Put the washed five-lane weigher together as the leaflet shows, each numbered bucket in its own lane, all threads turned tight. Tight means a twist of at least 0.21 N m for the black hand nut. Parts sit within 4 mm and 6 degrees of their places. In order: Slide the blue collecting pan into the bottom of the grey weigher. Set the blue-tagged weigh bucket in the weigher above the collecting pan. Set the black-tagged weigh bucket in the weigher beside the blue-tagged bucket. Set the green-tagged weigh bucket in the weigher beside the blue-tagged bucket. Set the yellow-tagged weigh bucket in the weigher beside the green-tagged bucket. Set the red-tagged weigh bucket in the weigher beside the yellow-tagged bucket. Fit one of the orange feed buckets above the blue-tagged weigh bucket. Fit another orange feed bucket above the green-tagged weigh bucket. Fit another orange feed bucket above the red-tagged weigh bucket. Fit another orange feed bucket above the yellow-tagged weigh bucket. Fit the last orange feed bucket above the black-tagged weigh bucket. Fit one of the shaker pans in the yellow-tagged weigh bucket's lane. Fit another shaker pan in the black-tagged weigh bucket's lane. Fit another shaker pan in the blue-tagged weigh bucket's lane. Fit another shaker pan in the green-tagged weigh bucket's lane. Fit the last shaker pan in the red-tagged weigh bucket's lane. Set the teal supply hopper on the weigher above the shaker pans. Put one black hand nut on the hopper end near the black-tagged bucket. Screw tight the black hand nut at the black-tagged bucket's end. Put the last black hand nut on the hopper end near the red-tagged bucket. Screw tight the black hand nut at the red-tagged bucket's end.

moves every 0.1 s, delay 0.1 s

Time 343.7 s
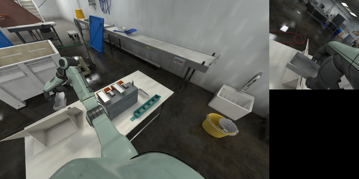C545 R379618348490599496409489460051t519520649i531590650m508590650r486551568e452611308 E537545

B546495437
B544495440
R500498498 B543496443
B540496447
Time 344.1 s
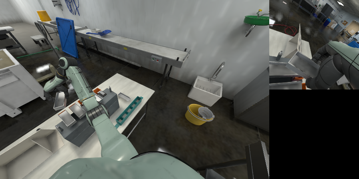C545 R379618348490599496409489460051t519520649i531590650m508590650r486551568e455611311 E537545

B538496448
B535497452
B532497459
B529497463
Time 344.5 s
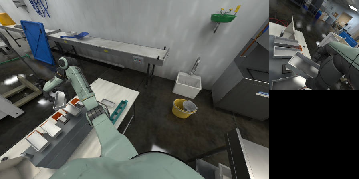C545 R379618348490599496409489460051t519520649i531590650m508590650r486551568e453611309 E537545

R499499498 B526498469
B522498477
Rt501519497i500491499m499492499r500501500 B518498481
R499499498 B513499486
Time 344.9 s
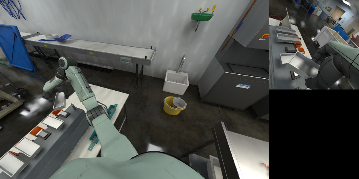C545 R379618348490599496409489460051t519520649i531590650m508590650r486551568e454611310 E537545

R499499497 B509499491
R498499497 B505499494
B503499499
B506499504
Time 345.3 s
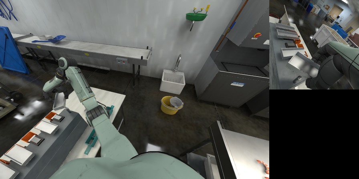C545 R378618348490599496409489460051t519521649i531590650m508591651r486552568e455611311 E537545

B513499511
B521499522
R502499502500499500500 B528500534
B535501546
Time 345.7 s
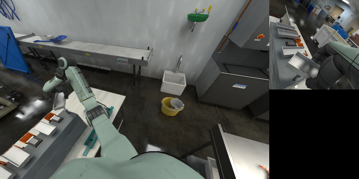C545 R378618348490599496409489460051t519521649i531590650m508591651r486552568e455611311 E537545

B542502553
R499500499 B547503557
B552503561
B557504563
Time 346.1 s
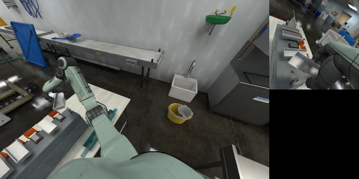C545 R378618348490599496409490459051t519521649i531590650m508591651r486552568e455611310 E537545

B560505565
B561505566
B563505565
B563506564
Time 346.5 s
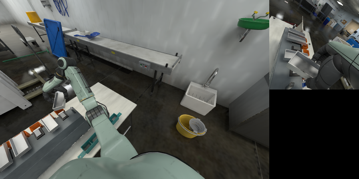C545 R378618348490599496409490460051t519521649i531590650m508591651r486552568e455611310 E537545

R500499500 B562506562
B560505557
B557505552
B553504549
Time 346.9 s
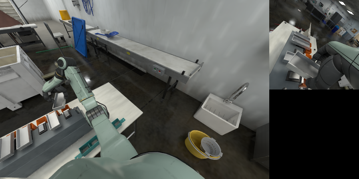C545 R378618348490599496409490460051t519521649i531590650m508591651r486552568e455611311 E537545

B548504543
B543503538
R500499499 B537503532
B530503525
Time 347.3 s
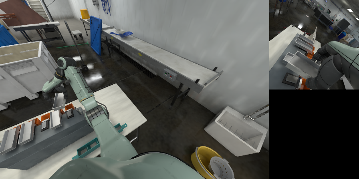C545 R378618348490599496409490460051t519521649i531590650m508591651r486552568e454611310 E537545

R500499499 B522502518
R500499499 B514502510
B507502505
hold
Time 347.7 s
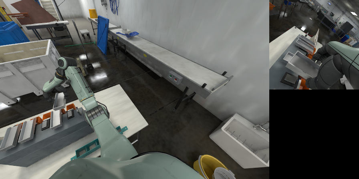C545 R378618348490599496409490460051t519521649i531590650m508591651r486552568e455611311 E537545

R500499499
hold
Rt502518497i499491498m500491498
hold
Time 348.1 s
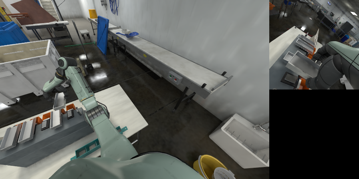C545 R378618348490599496409490460051t519521649i531590650m508591651r486552568e455611312 E537545

hold
hold
hold
hold
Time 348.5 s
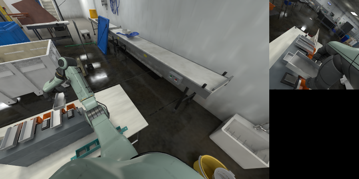C545 R378618348490599496409490460051t519520649i531590650m508591651r486552568e455611311 E537545

B500500500
E512500
E538500
E572500
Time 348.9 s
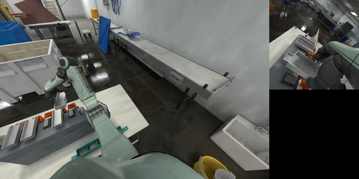C545 R382618351490599496408490462051t519520649i531590650m508591651r486552568e457611313 E538545

E602500
E619500
E619500
E600500
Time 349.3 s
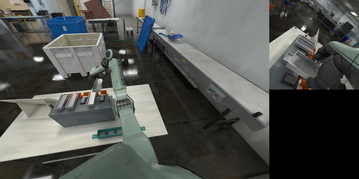C545 R443618392490599501401490504051t519520649i531590650m508591651r486552568e496611325 E563545

E567500
hold
hold
hold
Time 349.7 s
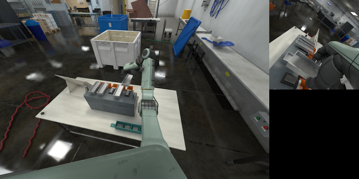C545 R492618403490599504406490532051t519520649i531590650m508591651r486552568e524611324 E579545

hold
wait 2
R493500500
R483502500500499500500
R471506500499498499500
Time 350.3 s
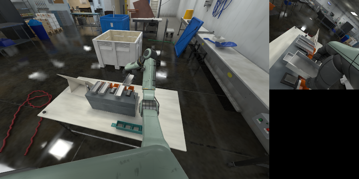C545 R491619403490599504406489533051t519520649i531590650m508591651r486552568e522611324 E580545

R461510500499497499500
R451510501500496500500
R447508502500495500500
R448504503501495500500
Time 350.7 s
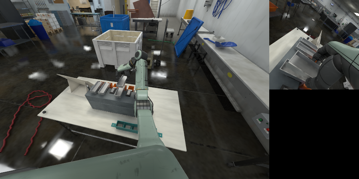C545 R476623403491600502405491529051t519520649i531590650m508591651r486552568e515611324 E580545

R454502503501496501500
R465511502500497501500
R475522502501498501500
R485532502501499501500
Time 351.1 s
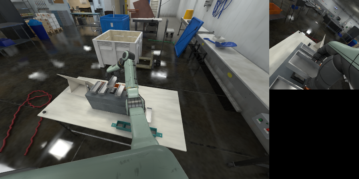C545 R456626404491600501403491522051t519520649i531590650m508591651r486552568e504607325 E580545

R493537501
R497531500
R499520500
R500509500
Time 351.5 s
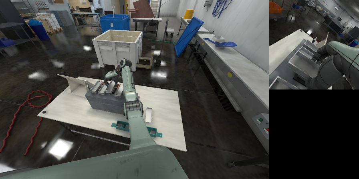C545 R451641405490600501403490521051t519520649i531590650m508591651r486552568e502612322 E580545

hold
hold
hold
hold
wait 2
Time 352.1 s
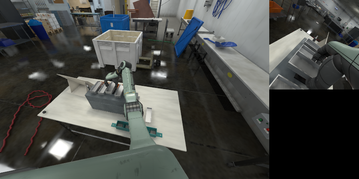C545 R451643405490599502403490521051t519520649i531590650m508591651r486552568e502613321 E580545

R501498499
hold
R500499499
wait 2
R500500500
R500503500
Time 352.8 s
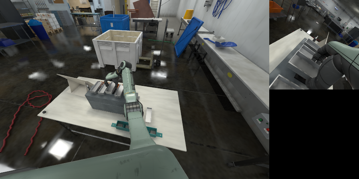C545 R451643405490599502403490521051t519520649i531590650m508591651r486552568e502614321 E580545

R500504500
R500505499501499500500
R500505499
R499505500
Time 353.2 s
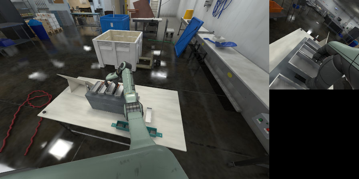C545 R451645405490599502403490521051t519520649i531590650m508591651r486552568e502614321 E580545

R500504500
R500504499
R500505499
R500505499
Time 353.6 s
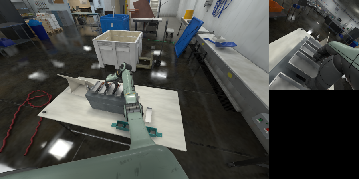C545 R451647405490599502403490521051t519520649i531590650m508591651r486552568e502615320 E580545

R500505500
R500504500
hold
hold
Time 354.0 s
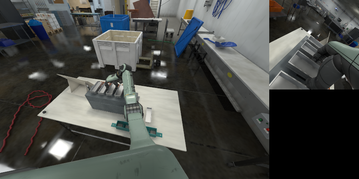C545 R451649405490599503403489520051t519520649i531590650m508590650r486552568e502616320 E580545

R500500500500500500500
hold
hold
hold
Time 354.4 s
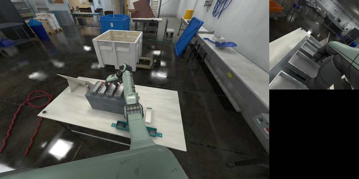C545 R451649405489599503403489520051t520520649i531590650m508590650r486552568e502616320 E580545

R500499500
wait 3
R500500500t500517497i499492499m500492498
Rt500508499i500497500m500497499
Rt500499500i500501500m500501500
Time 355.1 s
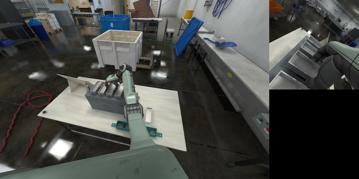C545 R451649405489599503403489520051t519520649i531590650m508590650r486552568e502616320 E580545

hold
Rt500499500
Rt500499500i500501500m500501500
Rt500498500i500502500m500503500
Rt500495500i500505500m500507500r500499502
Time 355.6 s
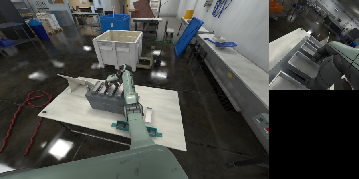C545 R451649405489599503403489520054t519519649i531592650m508591650r486552568e502616320 E580545

Rt500494500i500504500m500508500r500498506
Rm500508500r500499506
Rm500507500r500499507
Rt500494500m500507500r500499506
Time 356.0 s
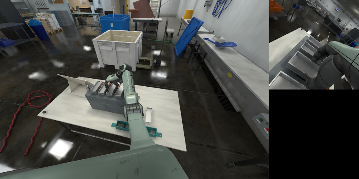C545 R451649405489599503403489521058t519518649i531596650m508594650r486550573e502616320 E580545

Rt500493499r500498505
Rm500507501
Rt500492500
Rm500507501r500500501
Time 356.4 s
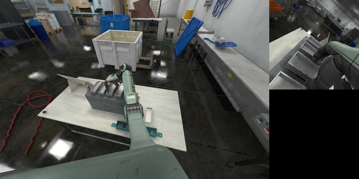C545 R451648405489599503403489521059t519518648i531596650m508595649r486548579e502616320 E580545

Rt500492500
hold
R500498499t501492500
R500492499m500507501
